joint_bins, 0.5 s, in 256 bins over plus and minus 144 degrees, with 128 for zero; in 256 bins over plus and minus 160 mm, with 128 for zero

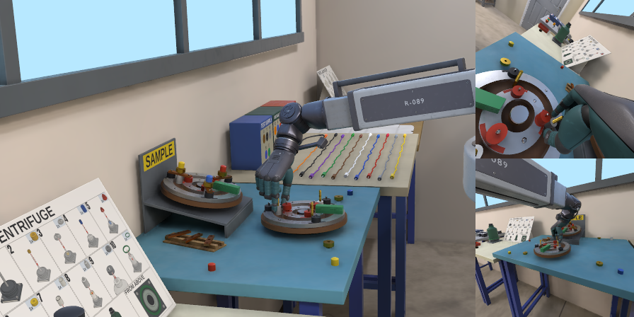R joints 17 79 52 38 -79 -94, 578 -38 904, 1 0 -100, 34 94 1, 9, tips 15 27 122, 15 68 123, 7 34 80, -8 31 76, -18 32 67. Torso joints 701. Base. Camera 224 1530 1369, 27 -94 -21, -96 -27 -4

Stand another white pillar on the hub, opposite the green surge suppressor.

129 130 127 128 128 132 30 128 128 128 128 128 128 127 129 131 128 128 129 128 128 129 128 128 128 128
